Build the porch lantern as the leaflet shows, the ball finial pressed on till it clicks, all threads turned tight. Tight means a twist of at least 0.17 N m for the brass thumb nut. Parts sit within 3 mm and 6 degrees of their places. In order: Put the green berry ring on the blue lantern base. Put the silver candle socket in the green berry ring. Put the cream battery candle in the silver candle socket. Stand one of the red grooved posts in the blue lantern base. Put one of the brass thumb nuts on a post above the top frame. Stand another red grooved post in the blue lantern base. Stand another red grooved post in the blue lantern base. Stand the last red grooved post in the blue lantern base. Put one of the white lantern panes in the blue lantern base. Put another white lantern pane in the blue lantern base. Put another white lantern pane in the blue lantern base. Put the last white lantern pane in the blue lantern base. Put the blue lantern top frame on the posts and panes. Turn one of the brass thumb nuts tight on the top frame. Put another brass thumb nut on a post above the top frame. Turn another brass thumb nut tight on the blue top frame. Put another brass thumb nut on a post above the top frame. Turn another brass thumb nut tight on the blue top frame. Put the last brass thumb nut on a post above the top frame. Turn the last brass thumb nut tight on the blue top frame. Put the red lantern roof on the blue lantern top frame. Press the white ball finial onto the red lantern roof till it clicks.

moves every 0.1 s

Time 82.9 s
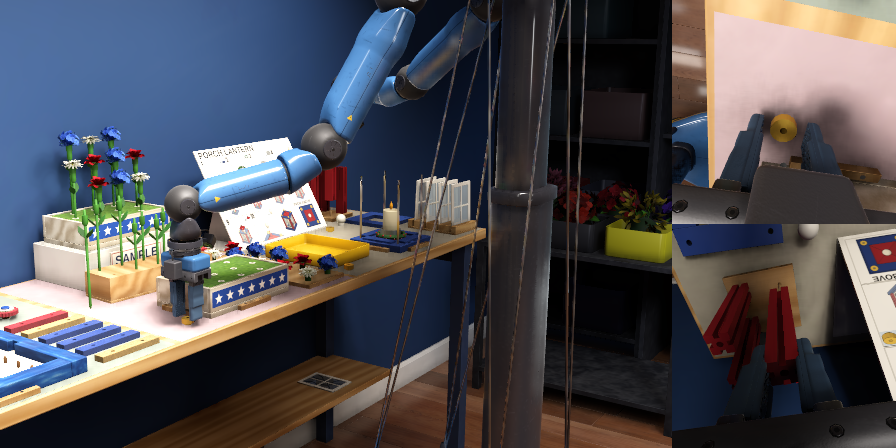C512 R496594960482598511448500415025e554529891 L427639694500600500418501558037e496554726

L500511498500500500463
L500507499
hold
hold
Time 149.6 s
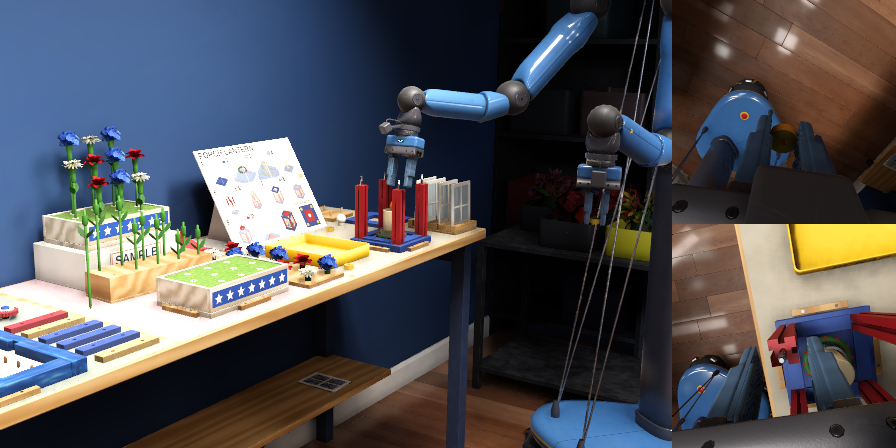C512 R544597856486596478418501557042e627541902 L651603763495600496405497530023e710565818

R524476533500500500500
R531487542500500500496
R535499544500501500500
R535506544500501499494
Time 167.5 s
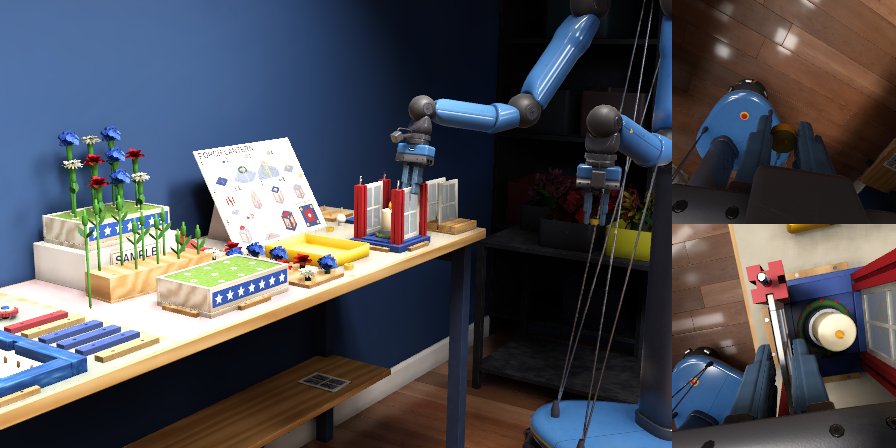C512 R552604868485597479418500557018e636550908 L650603763495600496405497530023e709565818

hold
hold
R499500500
hold
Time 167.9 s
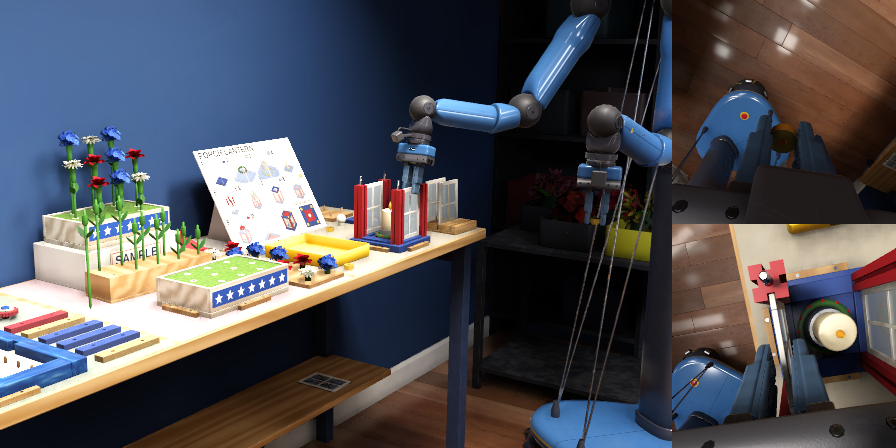C512 R552604868485597479418500557018e636550908 L651603763495600496405497530023e710565818

hold
hold
R501487500
R501475501
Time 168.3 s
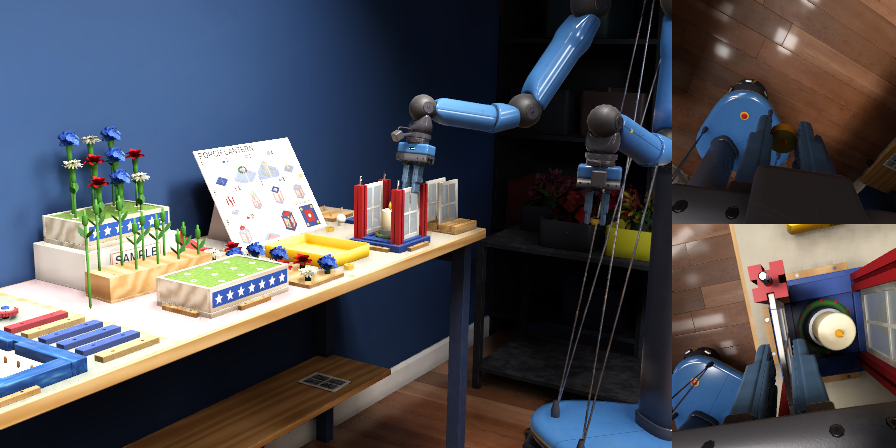C512 R552603868485597479418500557018e636550908 L651603763495600496405497530023e709565818

R506468509
R514467519
R522475531
R528487541500500500503
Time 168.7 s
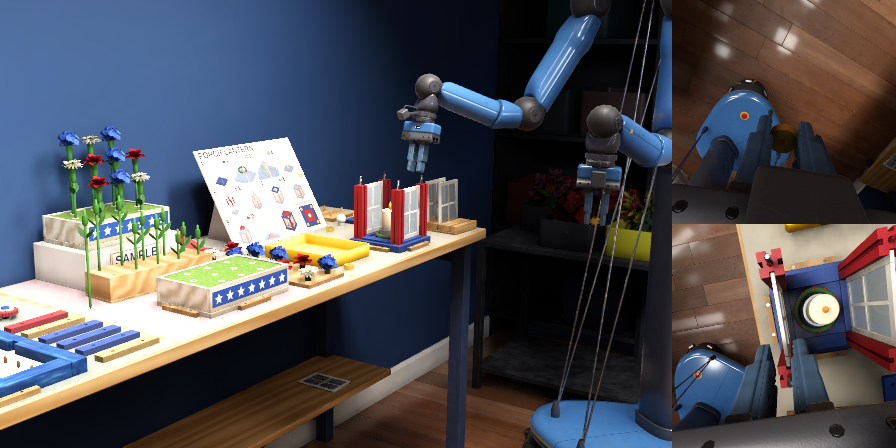C512 R557589876485597479418499557018e640553912 L650603763495600496405497530023e709565818

R529500546500501499500
R528509547500502499504
R527513547
R526513546500501499500
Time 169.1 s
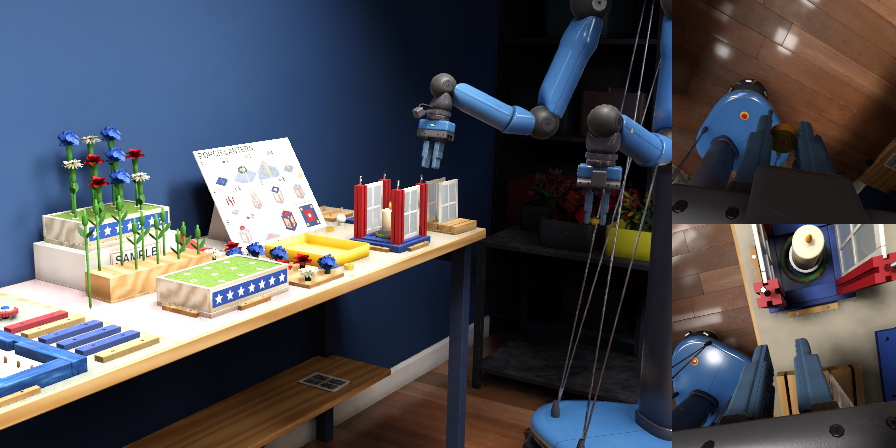C512 R568590894484596479419500559022e653560921 L651603763495600496405497530023e710565818

R526513546500502500500
R526513546500502500504
R525512544501502499500
R523511540501502499500
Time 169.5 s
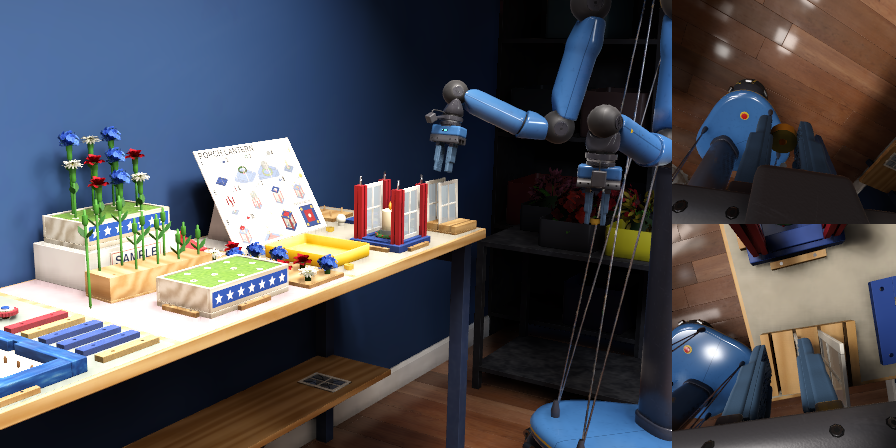C512 R580596917484596479421500561026e666564926 L651603763495600496405497530023e709565818

R517509531
R511506520
R505503510
hold
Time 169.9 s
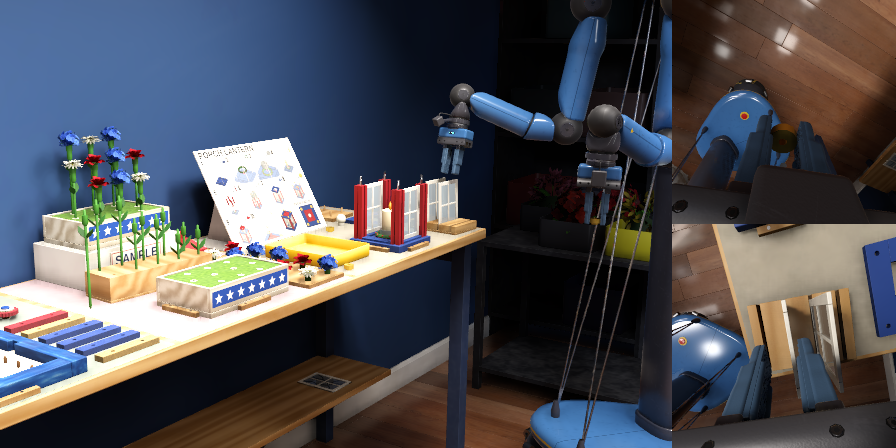C512 R586599927484597479421500562026e671565927 L651603763495600496405497530023e710565818

hold
hold
R500507500500501500500
R501515501
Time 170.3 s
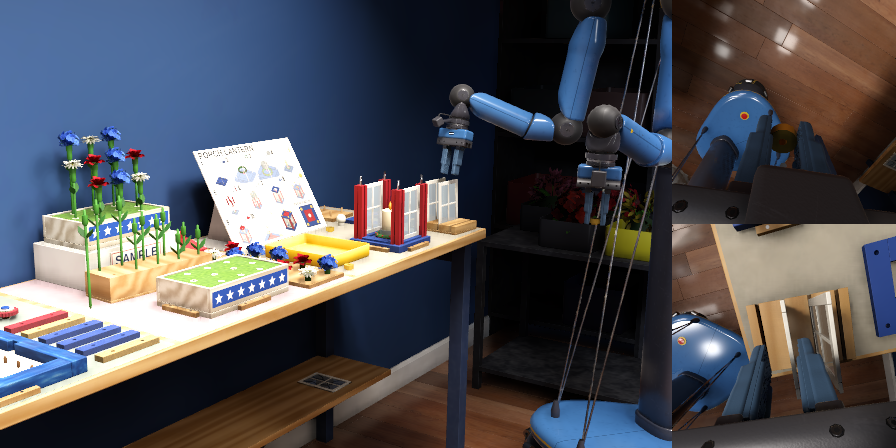C512 R586600927484597480422500562026e671565927 L651603763495600496405497530023e710565818

R501518500
R500518500
R500514500
R500510500500500501474
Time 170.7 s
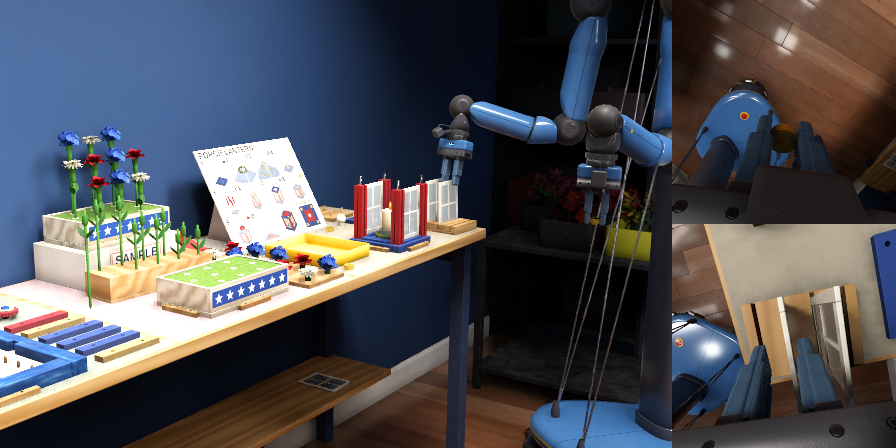C512 R586608927484597480422500562026e673565927 L651603763495600496405497530023e710565818

R500506500
hold
hold
hold
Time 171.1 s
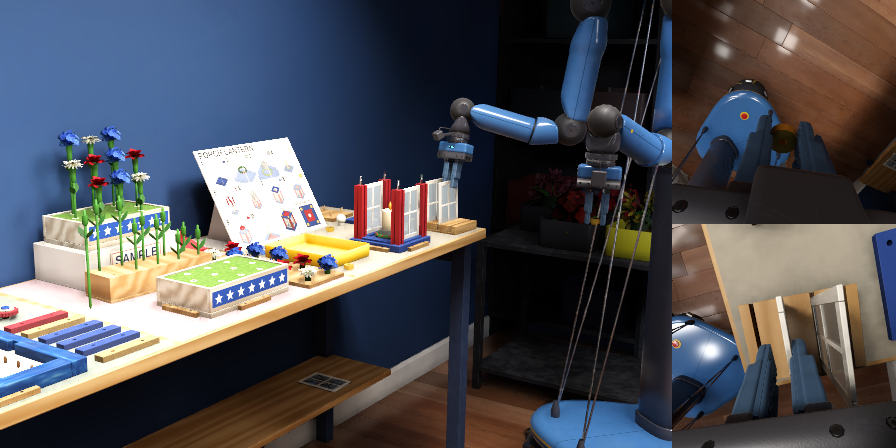C512 R586609927483596480422500562010e674565927 L651603763495600496405497530023e710565818

R500500500
hold
hold
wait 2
R500489500
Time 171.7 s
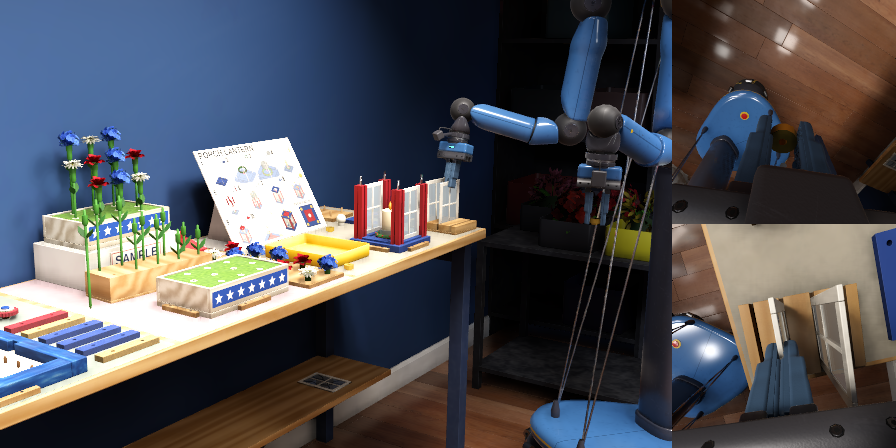C512 R586609927484597480422500562003e674565927 L651603763495600496405497530023e710565818

R500477500
R500472500
R500472500500499500500
R501477497501494501500
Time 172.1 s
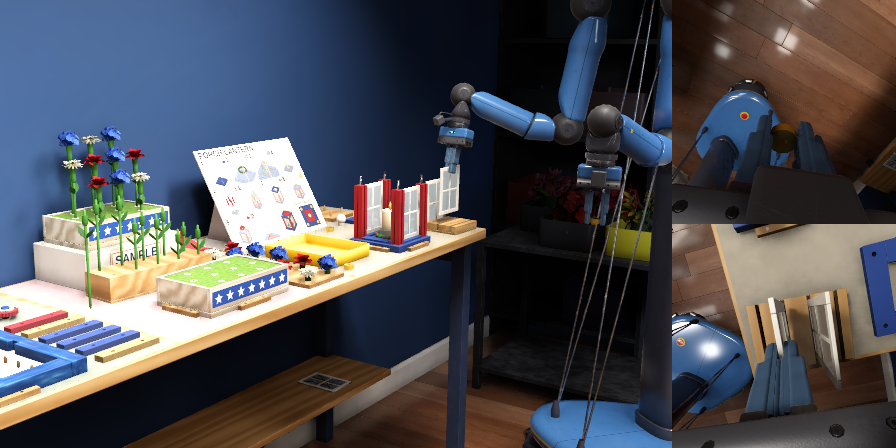C512 R586597927483596480421499561003e671565927 L651603763495600496405497530023e710565818

R501483492502488502500
R502489486503481503500
R503493481503473505500
R503493475504464508500
